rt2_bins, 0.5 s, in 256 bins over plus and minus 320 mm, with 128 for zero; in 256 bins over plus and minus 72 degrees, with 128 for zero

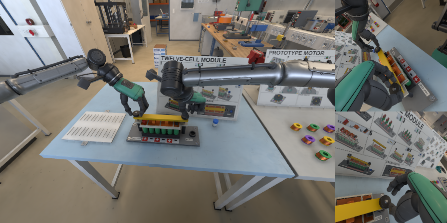R 494 -29 130, 2 -1 -100, 80 -60 2, 22, tips 4 35 120, 24 72 125, 7 72 125, -10 40 63, -22 40 57. L 491 174 126, 1 0 -100, 7 100 0, 23, tips 26 -26 124, 24 -66 126, 5 -61 124, -10 -43 56, -22 -42 51. Base. Head 6 35. Camera 142 7 452, 74 9 -67, 10 -99 -1

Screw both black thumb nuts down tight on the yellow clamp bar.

0 128 128 128 128 128 128 135 129 129 128 128 127 128 128 129 128 128 128 129 128 128 128 128 128 128 128 128 128 136 125 132 128 128 124 128 129 122 129 128 129 130 128 129 129 128 128 128 128 128
